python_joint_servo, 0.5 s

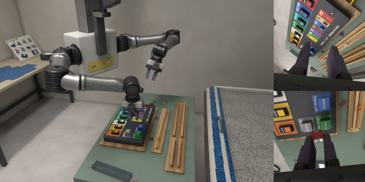R joints 94 36 -102 90 -81 77 -71, 568 -171 151, -5 10 -99, 84 55 1, 18. L joints 98 51 -97 125 -73 63 -151, 409 129 222, -7 -43 -90, 63 68 -38, 33. Torso joints 362. Base. Camera 1185 -757 705, -64 63 -44, 71 70 -2
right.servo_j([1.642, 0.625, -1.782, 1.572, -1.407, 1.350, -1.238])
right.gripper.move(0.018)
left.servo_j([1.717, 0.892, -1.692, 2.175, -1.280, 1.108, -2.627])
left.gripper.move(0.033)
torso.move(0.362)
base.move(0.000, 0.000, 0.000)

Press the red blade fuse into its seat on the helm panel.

right.servo_j([1.427, 0.689, -1.586, 1.728, -1.082, 1.121, -1.210])
right.gripper.move(0.000)
left.servo_j([1.648, 0.651, -1.703, 2.219, -1.940, 0.858, -2.441])
left.gripper.move(0.036)
